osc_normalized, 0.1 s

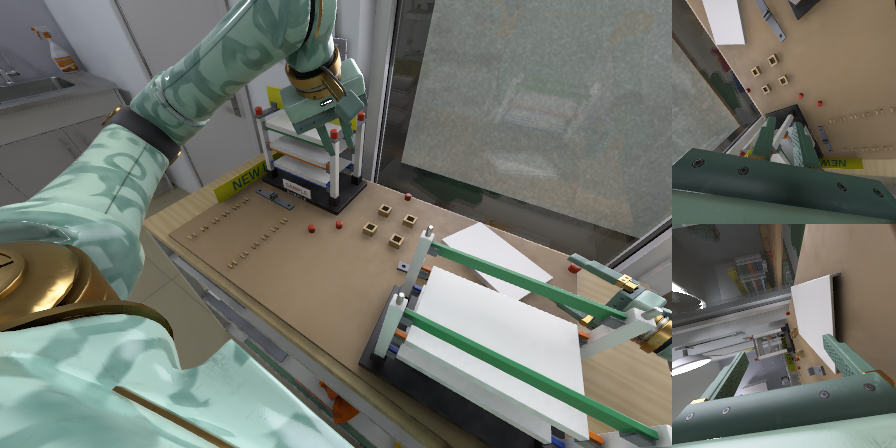R 634 -190 106, 47 87 -16, -7 -15 -99, 104. L 462 272 351, 42 0 -91, -68 66 -32, 24. Base. Head 34 45. Camera 122 46 560, 58 40 -71, 57 -82 0

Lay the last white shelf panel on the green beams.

[0.005, 0.010, -0.036, 0.005, 0.004, -0.003, -0.88, 0.000, 0.000, 0.000, 0.000, 0.000, 0.000, 0.56, 0.000, 0.000, 0.000, 0.000, 0.000]
